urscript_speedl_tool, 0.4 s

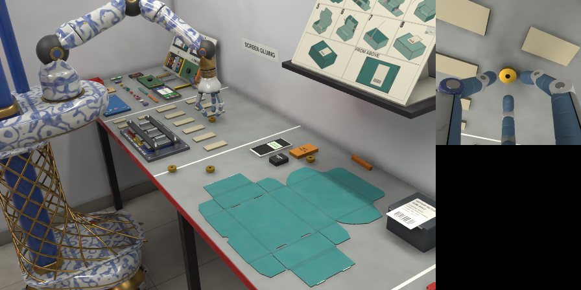R -81 763 1732, 1 100 -2, 94 0 34, 39, tips 0 -28 146, 24 14 147, -24 14 147. Base. Camera 808, -3 47 88, 100 7 0

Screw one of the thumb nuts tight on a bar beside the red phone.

speedl(in_tool([0.005, -0.006, 0.057, -0.01, 0.05, 0.00]), a=5)
rq_move(185)
set_thumb([0.000, 0.000, 0.000])
set_index([0.000, 0.000, 0.000])
set_middle([0.000, 0.000, 0.000])
set_base([0.000, 0.000, 0.000])
